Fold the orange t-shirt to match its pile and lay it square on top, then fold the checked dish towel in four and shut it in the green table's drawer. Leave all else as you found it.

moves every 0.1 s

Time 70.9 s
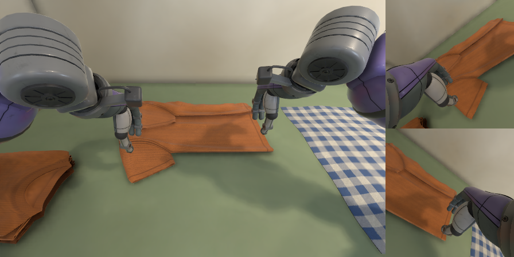C539 R541564334500600501500499600040t515519624i521574625m504575625r487575622e605537273 L467564318500600500500500400037t515478624i521427625m504425625r488425621e396536273 E500539

R505503494t501513498i500492499m500495499 L502503491t500502500
Rt500501500i500500501m500500501 Li500498500
R500500500t500496500i500503500m500501500
hold
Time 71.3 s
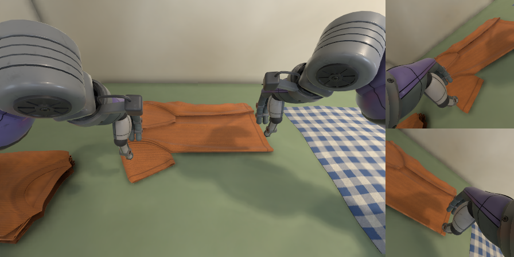C539 R543565332500600500500500600035t515523624i521573626m504573625r488575622e607537271 L467565315500600500500500400039t515480624i521426625m504425625r488426621e396537273 E500539

Rt500498501i500501500r500499500 Lr500501500
R500502499i500499500 L501502498t500496500i500502500m500501500
R501505498t500502500i500498500m500498500r500497500 L502505494t500499500m500502500r500502500
R501509496499500500500t500504499m500499500r500498500 L503508491t500496500i500502500
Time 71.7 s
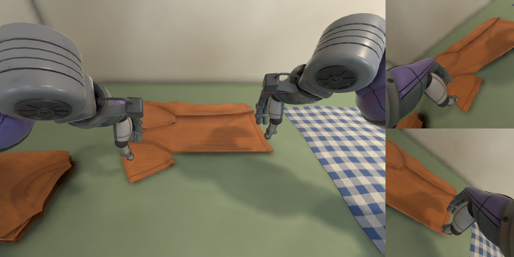C539 R543566331500600500500500600037t515521625i521573625m504573625r488573622e607538271 L468566314500600500500500400036t515478624i521427625m504426625r488427621e396537272 E500539

R501511495t500509498i500496499m500498500r500497500 L502510490t501488498i500506499m500504499r500503500
R501514495t499500500i501500500m500500501 L502513490t500501500i501500500m499500500
R501516496t500506499i500496500m500498500r500498500 L502515491t500495499i500504500m500503500r500502500
R501517497t500498501i500500501m500498500 L501516493t499504501i500500501m500501500
